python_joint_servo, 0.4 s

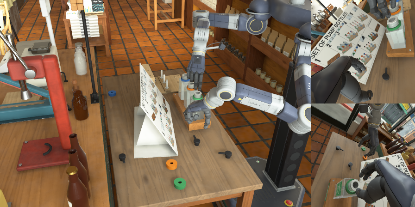R joints 32 88 -89 99 85 -53 4, 467 11 206, 3 2 -100, 43 90 3, 30, tips 15 25 124, 24 69 126, 6 70 125, -10 41 62, -22 40 56. L joints 55 60 -68 86 75 -75 -30, 536 218 144, 0 -1 -100, -64 77 0, 57, tips 15 -11 124, 24 -83 126, 7 -83 126, -10 -40 66, -21 -39 60. Torso joints 600. Base. Camera 908 1175 861, -17 -84 -52, -98 21 -2
right.servo_j([0.560, 1.542, -1.548, 1.734, 1.482, -0.923, 0.065])
right.gripper.move(0.030)
right.move_thumb(0.015, 0.025, 0.124)
right.move_index(0.024, 0.069, 0.126)
right.move_middle(0.006, 0.070, 0.125)
right.move_ring(-0.010, 0.041, 0.062)
right.move_little(-0.022, 0.040, 0.056)
left.servo_j([0.955, 1.041, -1.180, 1.505, 1.310, -1.303, -0.517])
left.gripper.move(0.057)
left.move_thumb(0.015, -0.011, 0.124)
left.move_index(0.024, -0.083, 0.126)
left.move_middle(0.007, -0.083, 0.126)
left.move_ring(-0.010, -0.040, 0.066)
left.move_little(-0.021, -0.039, 0.060)
torso.move(0.600)
base.move(0.000, 0.000, 0.000)

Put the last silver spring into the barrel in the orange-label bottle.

right.servo_j([0.656, 1.655, -1.551, 1.877, 1.275, -0.988, 0.595])
right.move_thumb(0.015, 0.024, 0.124)
right.move_ring(-0.010, 0.041, 0.065)
right.move_little(-0.022, 0.040, 0.058)
left.servo_j([0.953, 1.046, -1.177, 1.506, 1.313, -1.307, -0.514])
left.gripper.move(0.058)
left.move_thumb(0.015, -0.010, 0.124)
left.move_little(-0.022, -0.040, 0.059)
torso.move(0.597)
